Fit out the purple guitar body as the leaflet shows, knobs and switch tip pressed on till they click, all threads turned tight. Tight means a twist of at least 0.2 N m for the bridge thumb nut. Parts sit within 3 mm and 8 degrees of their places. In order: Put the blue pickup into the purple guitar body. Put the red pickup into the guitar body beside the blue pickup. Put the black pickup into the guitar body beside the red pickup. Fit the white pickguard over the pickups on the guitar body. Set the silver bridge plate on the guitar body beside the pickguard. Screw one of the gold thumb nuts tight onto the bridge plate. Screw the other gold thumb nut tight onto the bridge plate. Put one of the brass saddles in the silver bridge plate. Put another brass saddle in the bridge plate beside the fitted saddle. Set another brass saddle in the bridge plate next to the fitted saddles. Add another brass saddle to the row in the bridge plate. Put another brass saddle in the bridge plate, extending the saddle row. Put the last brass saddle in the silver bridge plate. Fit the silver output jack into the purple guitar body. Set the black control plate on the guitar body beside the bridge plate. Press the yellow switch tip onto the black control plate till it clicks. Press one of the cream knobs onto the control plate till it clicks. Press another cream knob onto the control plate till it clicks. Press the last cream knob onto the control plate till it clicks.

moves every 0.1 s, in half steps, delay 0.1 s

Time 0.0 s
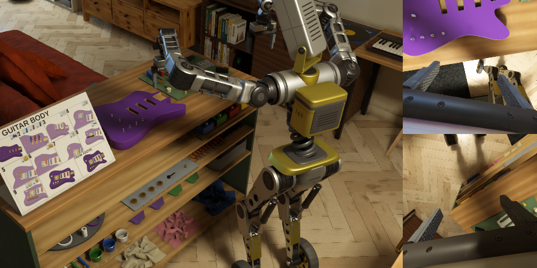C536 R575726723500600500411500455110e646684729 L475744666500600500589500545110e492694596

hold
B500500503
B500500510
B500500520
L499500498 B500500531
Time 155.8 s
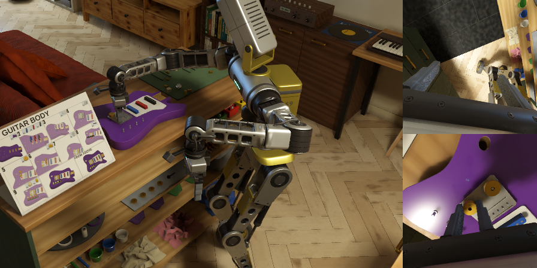C536 R422786658500600500478500598024e476736707 L505744510500600500476500597110e577694511

R503502500500602500500
R503502500500604497500
R501502499499604499500
R501502499500604500500
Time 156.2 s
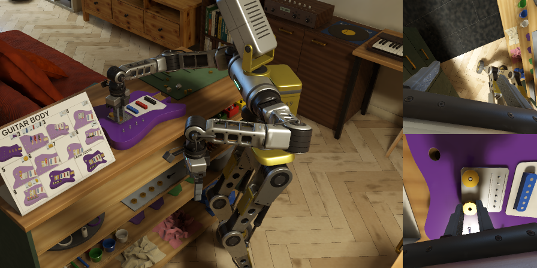C536 R423786658500600500554500584024e476738706 L505744510500600500476500597110e577694511

R501502499500602500500
R501502499500602500500
R501502499500604500500
R501502499500604500500
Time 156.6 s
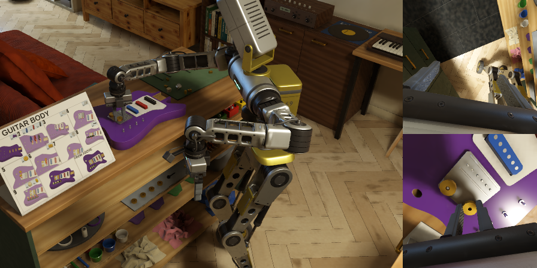C536 R423786659500600500598500522024e476740706 L505744510500600500476500597110e577694511

R501502499500596500500
R501502499500560500500
hold
hold
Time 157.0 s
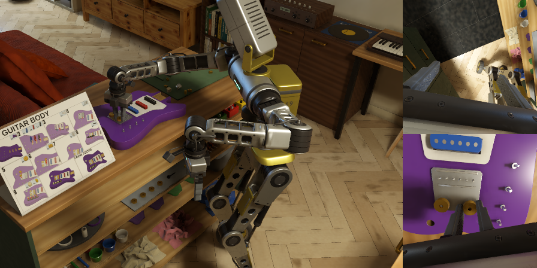C536 R423786659500600500591500458024e477741705 L505744510500600500476500597110e577694511

hold
R500502497499500499511
hold
hold
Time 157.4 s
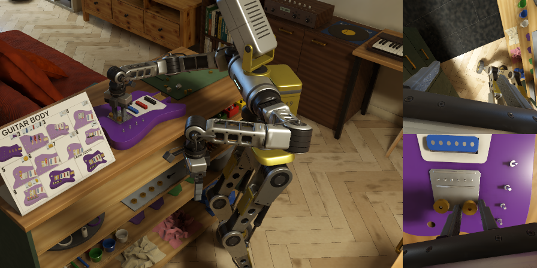C536 R423786658500600500590499457035e477741705 L505744510500600500476500597110e577694511

hold
R499498501500474500500
R499500501500430500500
R500500500500400500500
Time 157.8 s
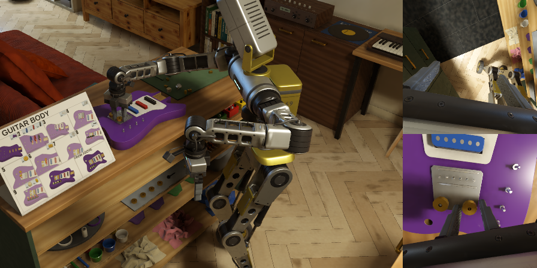C536 R423786658501600500596499471035e477741705 L505744510500600500476500597110e577694511

R501500501500392500500
R500500500500392500500
R500500500500392500500
R500500500499390501500
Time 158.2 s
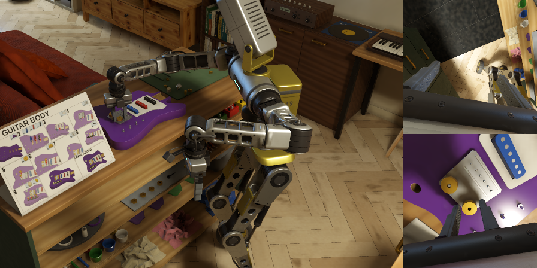C536 R423786658501600500587499550035e476739706 L505744510500600500476500597110e577694511

R500500500499390501500
R500500500500390500500
R500500500500392500500
R500500500500392500500
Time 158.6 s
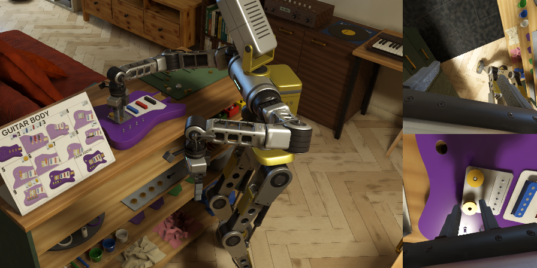C536 R423786658500600500521500598035e476737707 L505744510500600500476500597110e577694511

R500500500500390500500
R500500500500390500500
R499500501500392500500
R500500500500392500500
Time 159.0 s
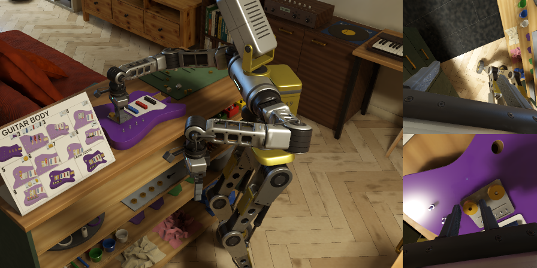C536 R423786658500600500442500582035e476735707 L505744510500600500476500597110e577694511

R500500500499390499500
R500500500499390499500
R499500501500392500500
R500500500500392500500
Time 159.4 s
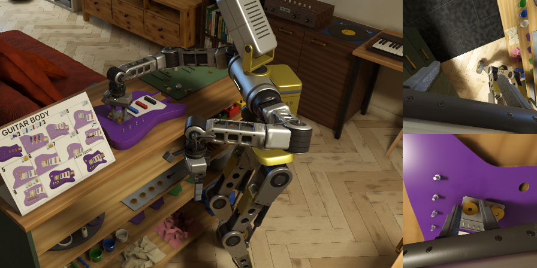C536 R423786658500600500401500513035e475734707 L505744510500600500476500597110e577694511

R500500500500390500500
R500500500500390500500
R500500500499390499500
R500500500499416499500
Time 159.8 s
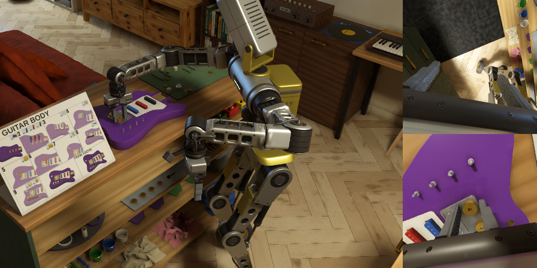C536 R423786658500600500424500435035e475732708 L505744510500600500476500597110e577694511

R500500500500460500500
hold
hold
R500500500500500500465
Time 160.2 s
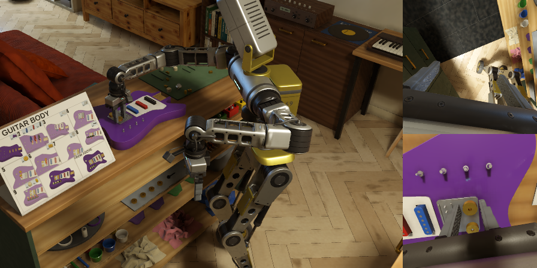C536 R423786658500600500445500417035e475732708 L505744510500600500476500597110e577694511

hold
hold
hold
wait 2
R500500500500548500500
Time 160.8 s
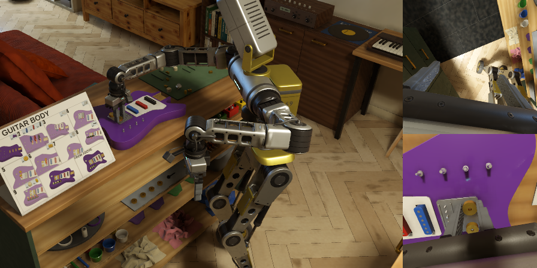C536 R423786658500600500445500416025e475732708 L505744510500600500476500597110e577694511

R500500500500594500500
R500500500500608500500
R500500500500608500500
R500500500500610500500
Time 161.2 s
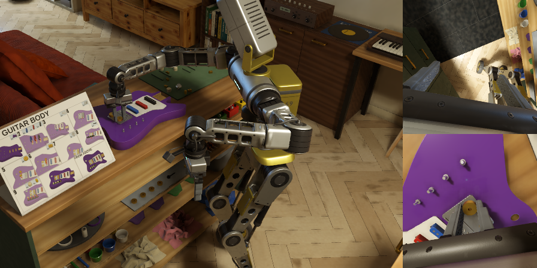C536 R423786658500600500405500467025e475732708 L505744510500600500476500597110e577694511

R500500500500610500500
R500500500500610500500
R500498500500610500500
R500498500500610500500
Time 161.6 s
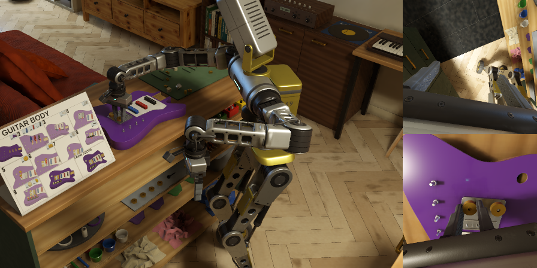C536 R423786658500600500412501548025e475734708 L505744510500600500476500597110e577694511

R500498500500610500500e500516494
R500498500501610499500
R500498500501610499500
R500498500501610501500
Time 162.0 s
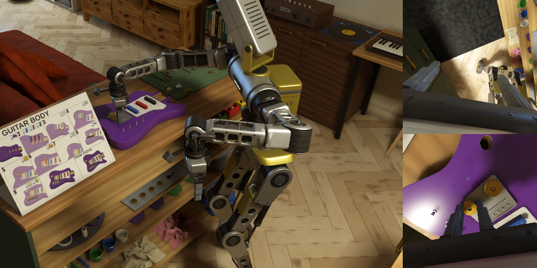C536 R423786658501600500477500597025e476736707 L505744510500600500476500597110e577694511

R500498500501612501500
R500498500500612500500
R500498500500610500500
R500498500500610500500
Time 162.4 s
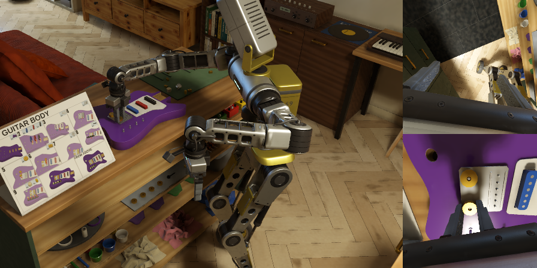C536 R423786658500600500557500582025e476738707 L505744510500600500476500597110e577694511

R500498500500610500500
R500498500501610499500
R500498500501610499500
R500498500500610500500
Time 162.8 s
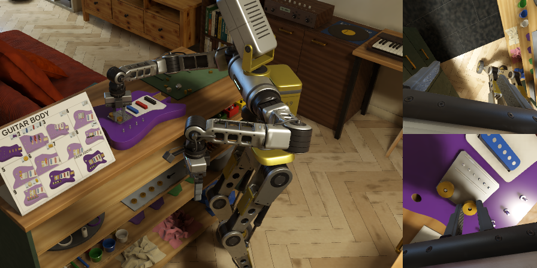C536 R423786658500600500599500513025e476740706 L505744510500600500476500597110e577694511

R500498500500602500500
R500498500500564500500
hold
hold
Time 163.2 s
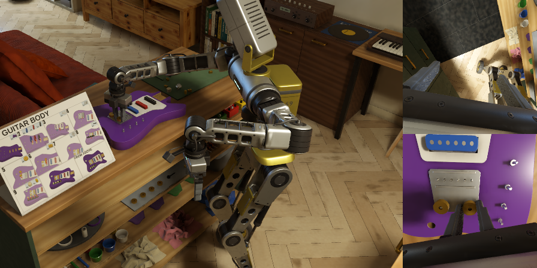C536 R423786658500600500589500455025e477742705 L505744510500600500476500597110e577694511

R500498500500500500500
R500498500500500500510
hold
hold
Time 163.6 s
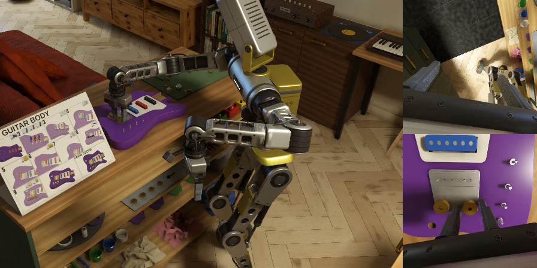C536 R423786658500600500589500455035e477742705 L505744510500600500476500597110e577694511

hold
R500502500500492500500
R500502500500454500500
R500500500500414500500
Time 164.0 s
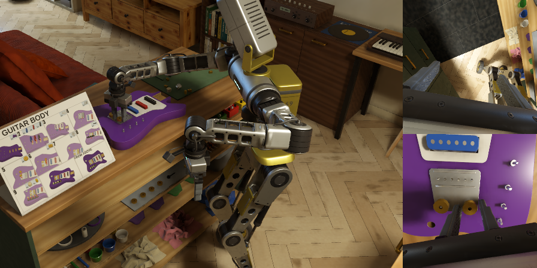C536 R423786658500600500592500461035e477741705 L505744510500600500476500597110e577694511

R500500500500394500500
R501502501500390500500
R501500501500390500500
R500500500500390500500
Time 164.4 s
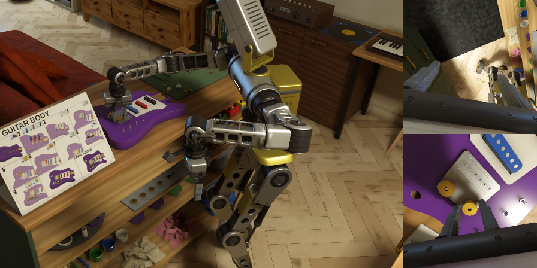C536 R423786658500600500592500538035e476739706 L505744510500600500476500597110e577694511

R499500499500390500500
R500500500499392499500
R500500500499392499500
R500500500500390500500
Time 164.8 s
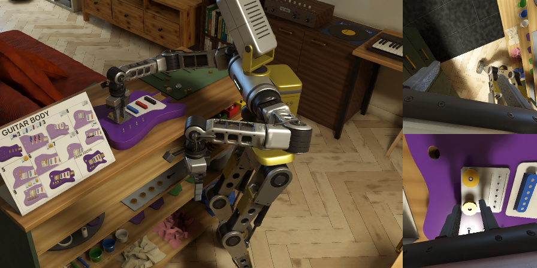C536 R423786658501600500534500594035e476737706 L505744510500600500476500597110e577694511

R500500500499390501500
R500498500499390501500
R500500500500390500500
R500500500500390500500
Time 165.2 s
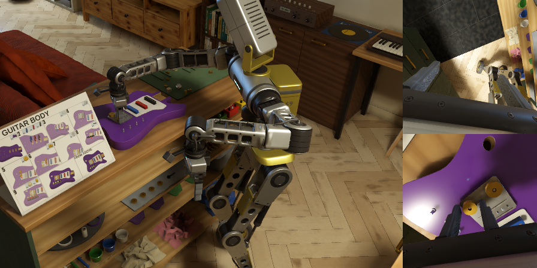C536 R423786658500600500453500588035e476736707 L505744510500600500476500597110e577694511

R500500500500392500500
R500500500500392500500
R500500500500390500500
R500500500500390500500
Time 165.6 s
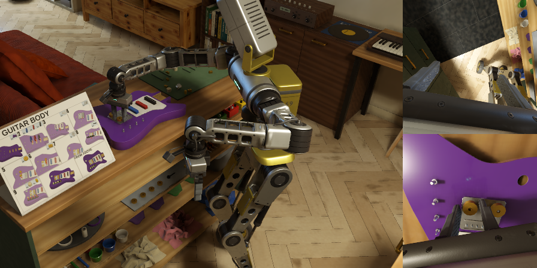C536 R423786658500600500403500525035e475734707 L505744510500600500476500597110e577694511

R500500500499390499500
R500500500499398499500
R500500500500436500500
hold
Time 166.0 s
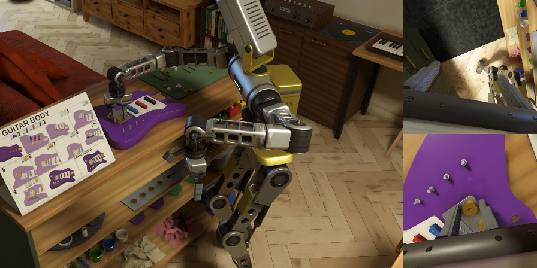C536 R423786658500600500413500451035e475733708 L505744510500600500476500597110e577694511

hold
R500500500500500500465
hold
hold
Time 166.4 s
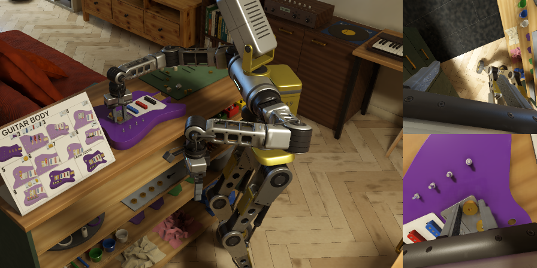C536 R423786658500600500415500447025e475733708 L505744510500600500476500597110e577694511

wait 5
R501500501
hold
hold
R501500501500546500500
R501500501500594500500
R501500501500610500500
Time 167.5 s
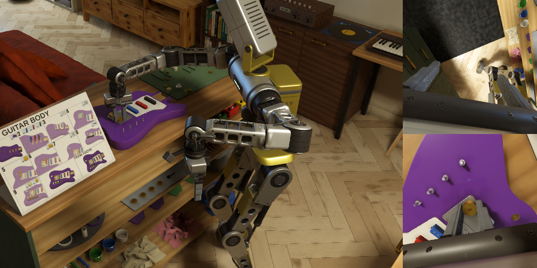C536 R423786658500600500405500469024e475733708 L505744510500600500476500597110e577694511

R501500501501610499500
R501500501501610499500
R501500501500612500500
R501500501500610500500
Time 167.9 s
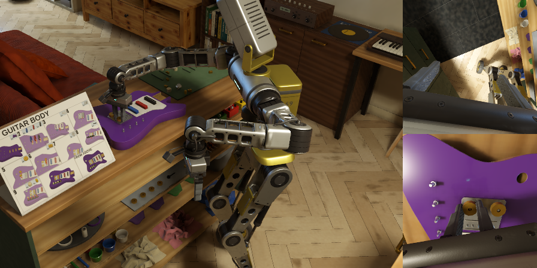C536 R423786658500600500413500549024e475734708 L505744510500600500476500597110e577694511

R501498501501610499500
R503498500501610499500
R503498500500610500500
R503498500500610500500
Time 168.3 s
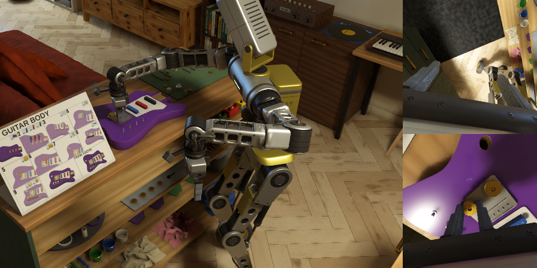C536 R423786658500600500478500598024e476735707 L505744510500600500476500597110e577694511

R503498500501610499500
R503498500501610499500e502514493
R503498500500610500500
R503498500500610500500
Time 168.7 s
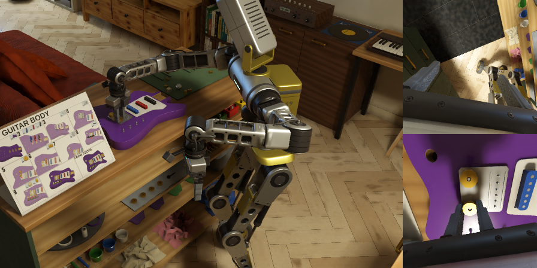C536 R423786658500600500558500582024e476737707 L505744510500600500476500597110e577694511

R503498500500610500500
R503498500500610500500
R503498500500608500500
R503498500500608500500
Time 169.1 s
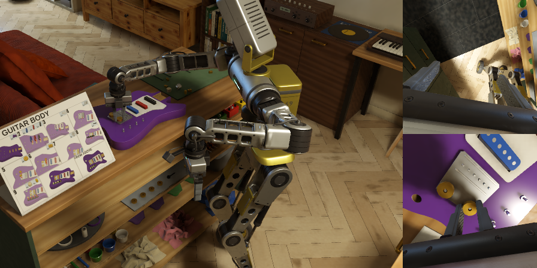C536 R423786658500600500599500512024e476740706 L505744510500600500476500597110e577694511

R503498500500602500500
R503498500500564500500
R503498500500522500500
hold
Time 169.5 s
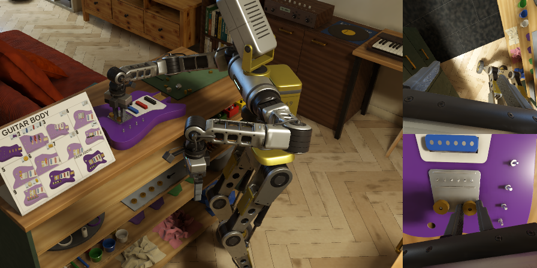C536 R423786658500600500589500455024e477741706 L505744510500600500476500597110e577694511

hold
R503498500500500500511
hold
R500498500
hold
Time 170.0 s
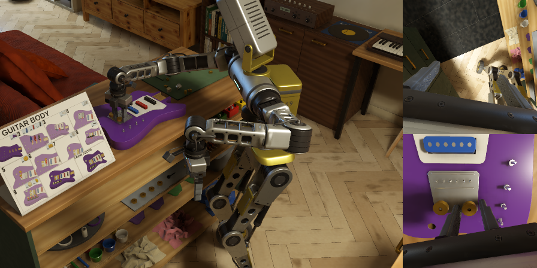C536 R423786659500600500589500454035e477741706 L505744510500600500476500597110e577694511

R499500499500476500500
R500500500500434500500
R500500500500406500500
R500502500500398500500
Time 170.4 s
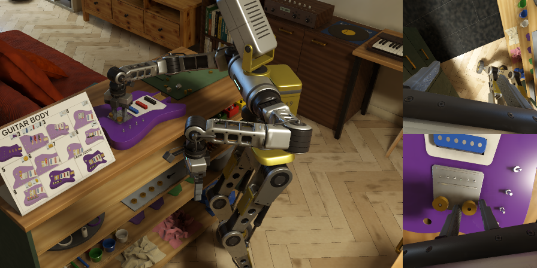C536 R423786658500600500597500476035e477741706 L505744510500600500476500597110e577694511

R500502500500396500500
R500500500499396499500
R500498500500398500500
R500500500500398500500
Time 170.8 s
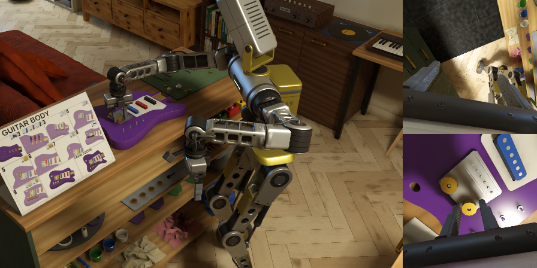C536 R423786658500600500586500552035e476739707 L505744510500600500476500597110e577694511

R500500500500396500500
R500500500500396500500
R500500500500396500500
R500500500500398500500
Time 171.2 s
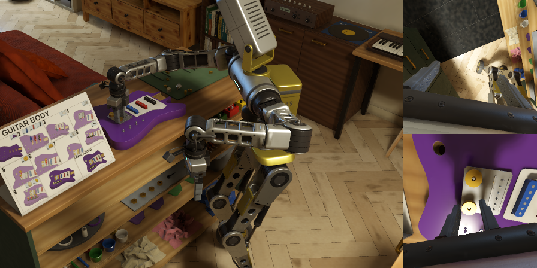C536 R423786658500600500524500597035e476737707 L505744510500600500476500597110e577694511

R500500500500398500500
R500500500499396499500
R500500500499396499500
R500500500499396501500
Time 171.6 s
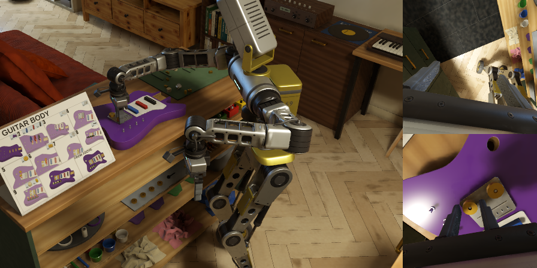C536 R423786658501600500449500586035e476735707 L505744510500600500476500597110e577694511

R500500500499398501500
R500500500500398500500
R500498500500396500500
R500498500500396500500
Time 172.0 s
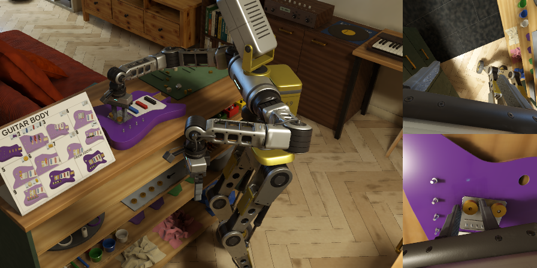C536 R423786659500600500403500525035e475734708 L505744510500600500476500597110e577694511

R500500500500396500500
R500502500500396500500
R500500500500420500500
R500500500500462500500
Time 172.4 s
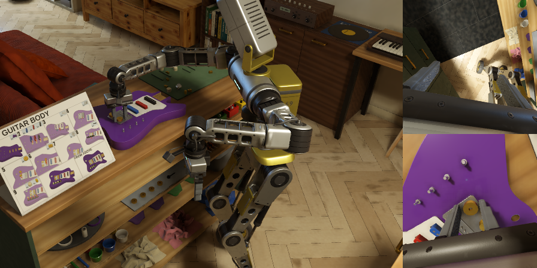C536 R423786658500600500414500448035e475732708 L505744510500600500476500597110e577694511

hold
R500500500
R500500500500502500465
hold
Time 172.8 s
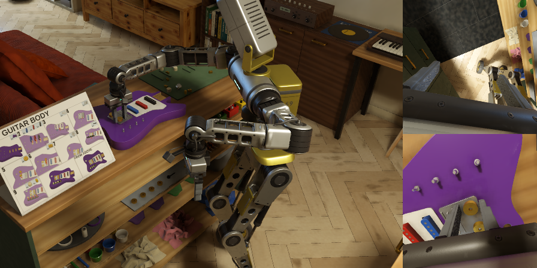C536 R423786658500600500424500435035e475732708 L505744510500600500476500597110e577694511

hold
hold
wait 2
R501500501501544499500
R501500501501586499500
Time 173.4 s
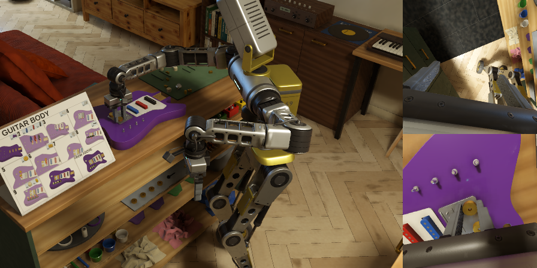C536 R423786658500600500424500435026e475732708 L505744510500600500476500597110e577694511

R501500501500602500500
R501500501500602500500
R501500501499604499500
R501500501499604499500
